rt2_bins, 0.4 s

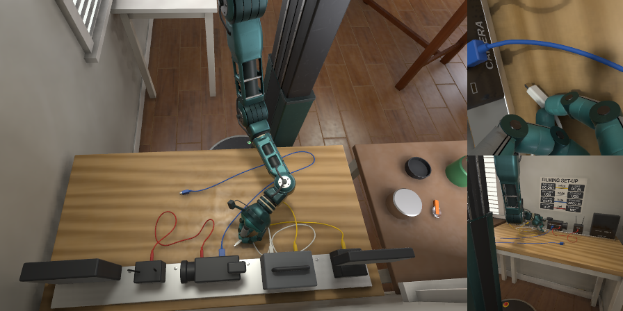R 158 495 21, 43 36 -82, -73 -40 -56, 13, tips 0 29 105, 8 4 149, -6 4 149. Base. Camera 255 649 967, -12 -44 -89, -98 20 3

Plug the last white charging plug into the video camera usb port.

0 132 125 153 87 84 160 234 128 128 128 128 128 128 128 128 128 128 128 128
